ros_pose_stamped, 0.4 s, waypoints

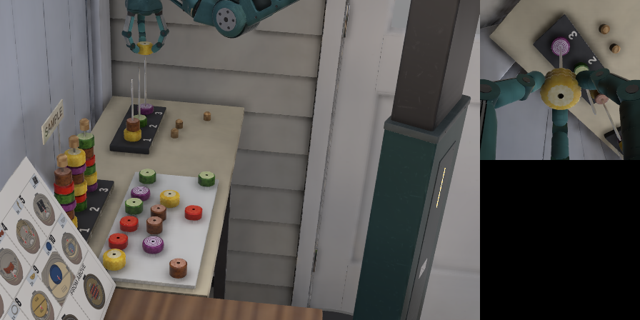R 655 -66 210, 0 0 -100, -71 71 0, 38, tips 0 -27 152, 24 14 152, -22 13 152. Base. Camera -451 1400 894, 42 -77 -48, -86 -51 6
pose: {position: {x: 0.6554, y: -0.0660, z: 0.2102}, orientation: {x: 0.383, y: -0.924, z: 0.001, w: 0.000}}
gripper: {position: 0.0375}
thumb: {thumb_x: 0.0000, thumb_y: -0.0274, thumb_z: 0.1521}
index: {index_x: 0.0241, index_y: 0.0139, index_z: 0.1523}
middle: {middle_x: -0.0224, middle_y: 0.0130, middle_z: 0.1522}
base: {forward: 0.0000, left: 0.0000, turn_left: 0.000}

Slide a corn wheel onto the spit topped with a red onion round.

pose: {position: {x: 0.6555, y: -0.0659, z: 0.1896}, orientation: {x: 0.383, y: -0.924, z: 0.001, w: 0.000}}
gripper: {position: 0.0230}
thumb: {thumb_x: 0.0000, thumb_y: -0.0244, thumb_z: 0.1511}
index: {index_x: 0.0201, index_y: 0.0109, index_z: 0.1510}
middle: {middle_x: -0.0185, middle_y: 0.0110, middle_z: 0.1512}
base: {forward: 0.0001, left: 0.0000, turn_left: 0.000}
